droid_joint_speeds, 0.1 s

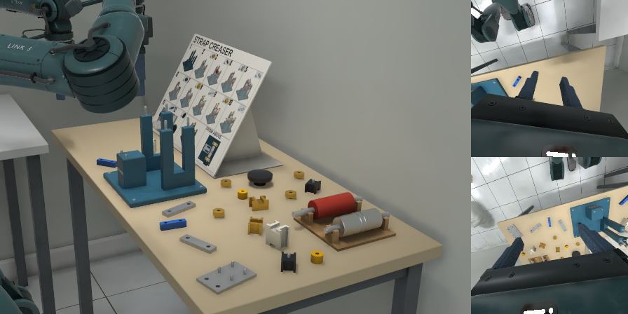R joints 84 55 -57 123 -77 115 -109, 351 -226 300, 0 0 -100, 0 100 0, 110. L joints 97 75 -102 131 -92 85 -148, 332 286 157, -1 0 -100, 41 91 0, 44. Torso joints 430. Base. Camera 32 -1304 576, 42 84 -35, 90 -44 1

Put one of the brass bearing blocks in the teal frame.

[-0.01, 0.01, 0.00, 0.00, 0.00, 0.00, -0.01, 0.00, 0.00, -0.01, 0.00, 0.00, 0.00, 0.00, 0.01, 0.60, 0.000, 0.223, -0.109, 0.10]
